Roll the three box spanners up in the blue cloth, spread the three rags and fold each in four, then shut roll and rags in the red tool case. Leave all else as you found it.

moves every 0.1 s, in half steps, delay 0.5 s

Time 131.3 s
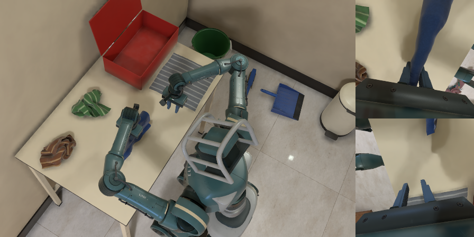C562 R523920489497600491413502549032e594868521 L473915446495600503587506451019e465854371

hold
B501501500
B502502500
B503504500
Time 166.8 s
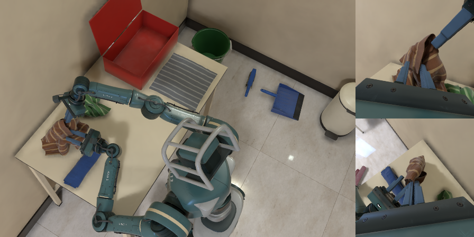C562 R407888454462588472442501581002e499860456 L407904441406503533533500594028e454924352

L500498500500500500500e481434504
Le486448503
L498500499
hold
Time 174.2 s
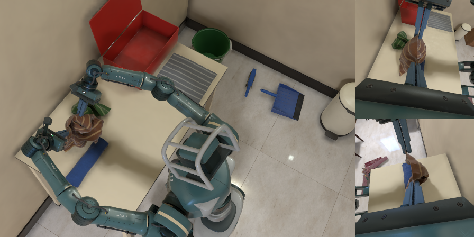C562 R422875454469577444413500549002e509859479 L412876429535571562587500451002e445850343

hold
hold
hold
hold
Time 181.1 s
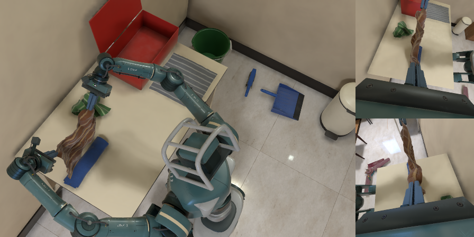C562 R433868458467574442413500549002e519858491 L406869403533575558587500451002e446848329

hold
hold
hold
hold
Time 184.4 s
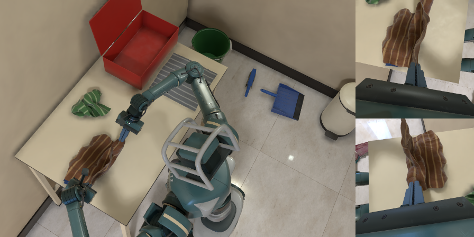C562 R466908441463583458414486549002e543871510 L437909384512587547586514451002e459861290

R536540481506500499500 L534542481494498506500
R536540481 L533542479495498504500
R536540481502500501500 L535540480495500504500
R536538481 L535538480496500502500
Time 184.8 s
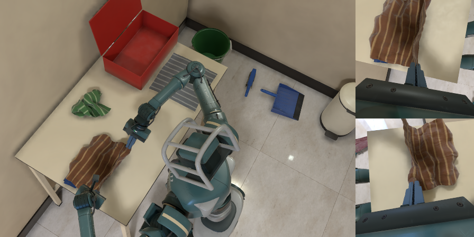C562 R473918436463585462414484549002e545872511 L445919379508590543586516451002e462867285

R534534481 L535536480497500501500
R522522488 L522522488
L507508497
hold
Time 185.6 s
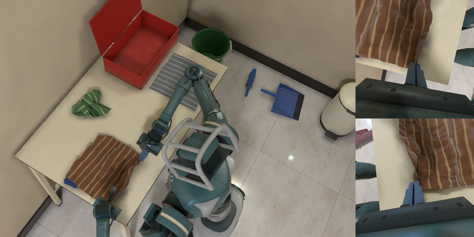C562 R487933429463586465414482549002e545879511 L459934372503592538586517451002e469876277

B490500500
B475500500
B462500500
L504498498501500503500 B458500500
B464500499
L497500501 B477500499
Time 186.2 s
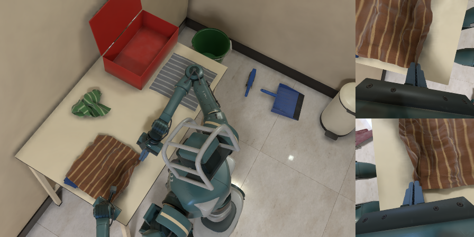C562 R487933429463586465414483548002e546879511 L459934372504592538586517451002e469876277

hold
hold
R497502501
hold
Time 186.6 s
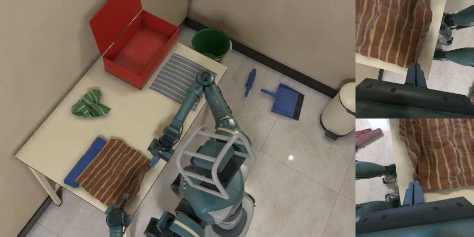C562 R501933421463586465414482548002e558879504 L473934364503592538586518451002e481876270

L501500498500500500500
L500500500
hold
hold
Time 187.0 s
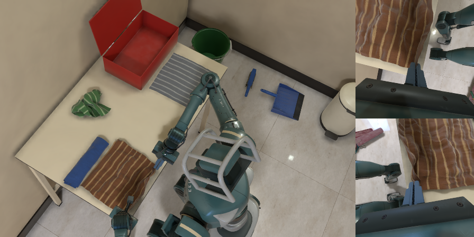C562 R504933419463586465414482549002e563879502 L476934362503592538585517451002e486876267

R504498498500500500514 L501500498500500500510
R508496498500500500518 L501500498500500500516
R510484499 L502496497
R511472502500500500512 L502488497500500500509
R509464504 L501480496
R503462507 L501474496500500500503
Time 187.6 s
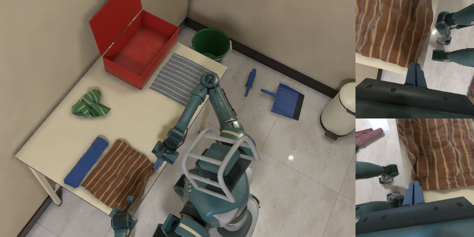C562 R505933419463586465414482549002e563879502 L476934362503593538586517451002e486876268

R482466517502500497500 L498470496
R463474528504500491504 L496470499500500500503
R443480537503502488500 L493470507502498497500
R431482543504502486500 L489468517506498494500
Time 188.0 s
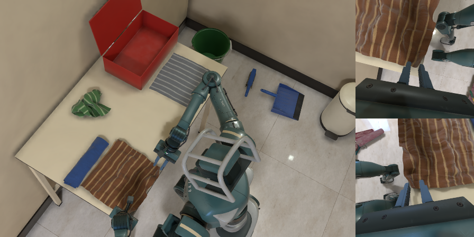C562 R507928419463586465414482549025e564877502 L476932361503592538586517451021e487877267

R427482546506500487500e463484483 L483468530510494492500
R427482546506500487504e462484482 L479468539512492489500
R427482546506502487500e456484476 L476466544513492487500
R427482546506502487500 L474466547513492487503
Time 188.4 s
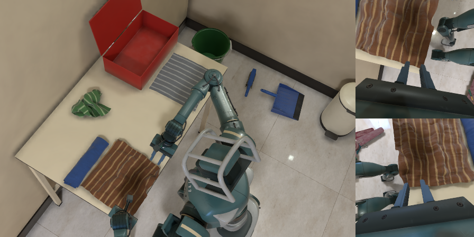C562 R502921424467588467414486548029e565873502 L475926361503592538586517451027e488876266

R426486547506502487500 L473466549515490488500
R424488546505502489500 L474466550516490487500
R424496543505500492500 L473464549514490485500
R421506544508500495500 L473466549513492487503
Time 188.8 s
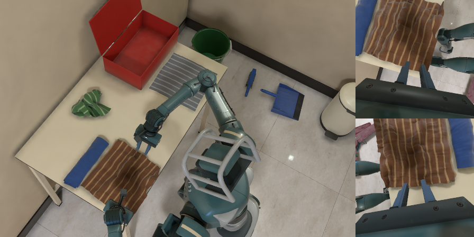C562 R486917434476592470413493549033e557870499 L472918368508589545589514457027e484872269

R421512544509502497500 L474466547515492488500
R421514544509502497500 L474466547515490488500
R422516542509500497500 L475466546515490488500
R428516541508500498500 L476470544512492489500
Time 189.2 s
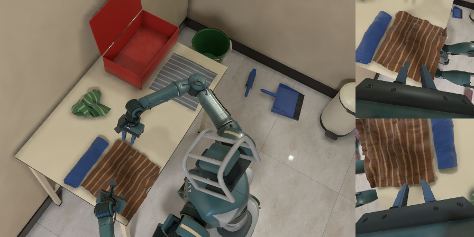C562 R470914444485595473413500549033e546868492 L466911379513583555593509465030e479867276

R454510527507502500500 L484480528508496491500
R481504511 L495492511504498498500
hold
hold
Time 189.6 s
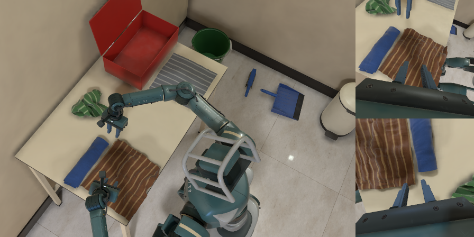C562 R453916454489597478413501549033e533869481 L460903390516575564596503472033e474864282

hold
R500502500500500500500
B501499500
R500500500 B503495500
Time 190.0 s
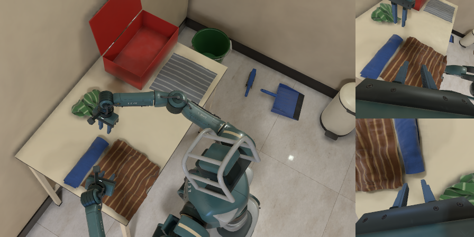C562 R445918458490598482413500549033e525871470 L457900395518571568597500475033e471863286

B506489500
B510482500
B513477500
B515472500
B516469500
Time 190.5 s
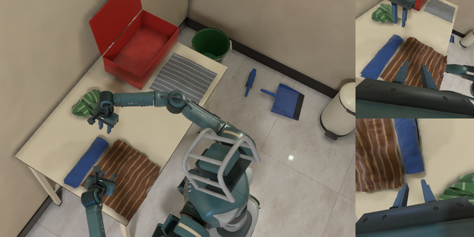C562 R445918459490598482413500549033e525871470 L457900395517571568597500475033e471863286

B517467500
B518467500
B518467500
B517469500
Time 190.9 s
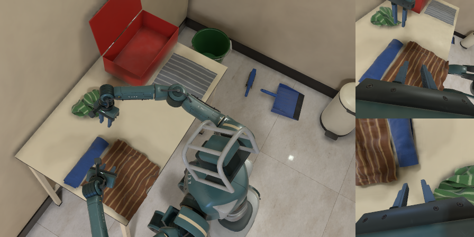C562 R445918468490598482413500549033e525871478 L457900405517571568597500475033e471863294

B515472500
B512477500
B509483500
B506489500
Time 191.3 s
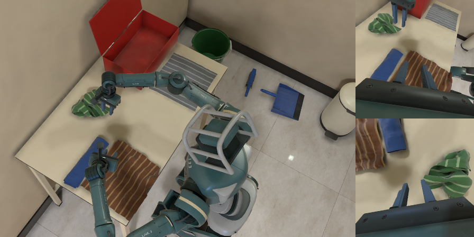C562 R445918485490598482413500549033e525871495 L457900421517571568597500475033e472863311

B503495500
hold
hold
R491524499
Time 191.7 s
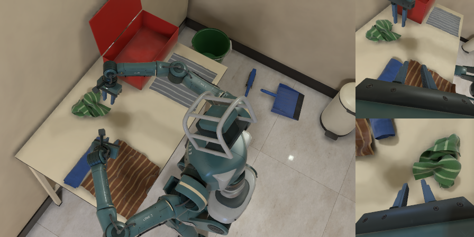C562 R445918499490598482413500549033e525871509 L458900435517571568597500475033e472863325

R483548501499500502500
R480554501497500501500
R483548501497500501500
R487540498
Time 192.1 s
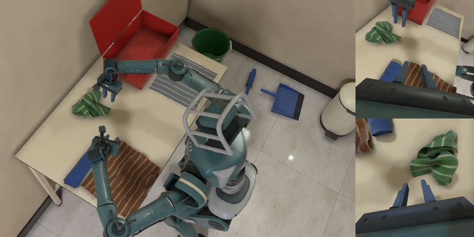C562 R445918501490598482413500549033e525871512 L457900437517571568597500475033e472863329

R489532498
R493524496
R495520497
R497518498
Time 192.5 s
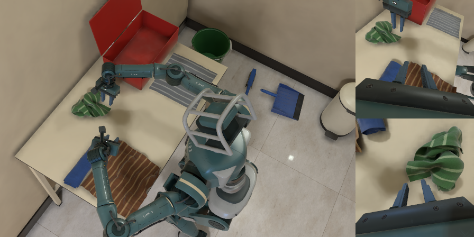C562 R442928501490598481413501549033e523875509 L457900437517571568597500475033e472863328

R498518496
hold
R498502499
hold
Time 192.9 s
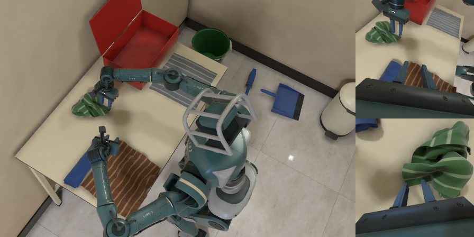C562 R440935500489597480413500549033e521880505 L457900437517571568597500475033e472863328

hold
hold
hold
R501500503
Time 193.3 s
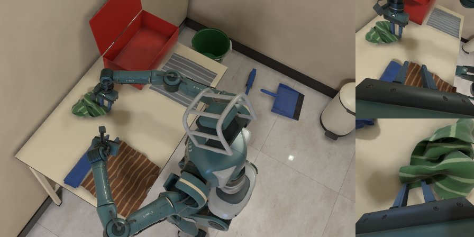C562 R440938500489598481413500549033e520881504 L457900437517571568597500475033e472863328

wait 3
R500502500
R500504500
R500506500
R500506500
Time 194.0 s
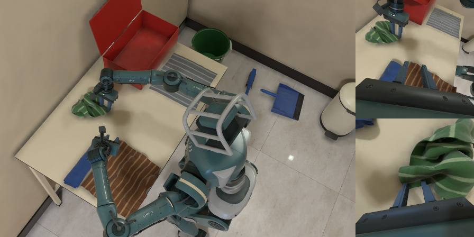C562 R440937500489597481413500549033e520881504 L458900437517571568597500475033e472863328

R500508500
R500508500500500500497
R500510500500500500509
hold
R497508501500500500495
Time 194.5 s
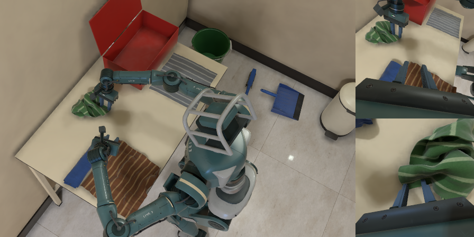C562 R440938500489597481413500549033e520882504 L458900437517571568597500475033e472863328

R496508502
R495508504500500500492
R493508503
R493508503500500500495
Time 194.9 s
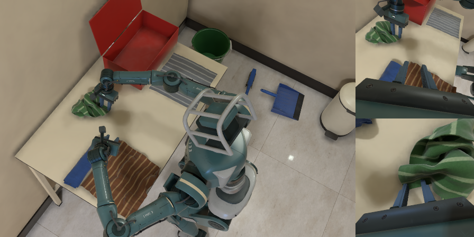C562 R440939500489597481413500549032e520882504 L458900437517571568597500475033e472863328

R493508503
R493508503500500500494
R493508503
R496508502500498500495
